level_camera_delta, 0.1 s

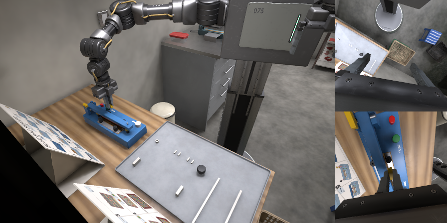R -303 571 756, 1 100 0, 59 0 81, 11. L 457 249 586, 0 100 0, 96 0 -30, 110. Camera 714, -2 64 77, 100 2 0

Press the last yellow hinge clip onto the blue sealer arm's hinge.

R438496539501499501489 L500500499
